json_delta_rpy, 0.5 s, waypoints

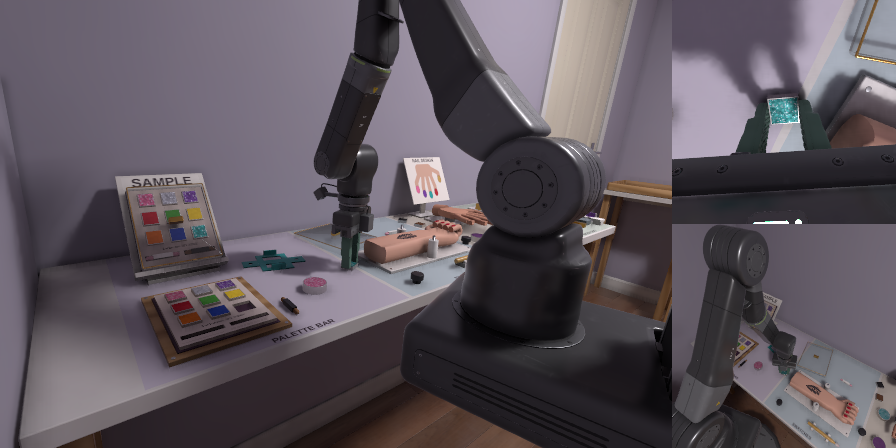R 424 -132 19, 0 0 -100, 17 -99 0, 29. Base. Camera 3 514 318, 56 -78 -27, -80 -59 5

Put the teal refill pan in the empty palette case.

{"arm": {"position": {"x": 2.0, "y": 22.7, "z": 37.4}, "rotation": {"roll": 0.1, "pitch": -0.1, "yaw": -3.6}, "grip": 0.21}, "base": {"forward": 0.0, "left": -0.1, "turn_left": 0.0}}
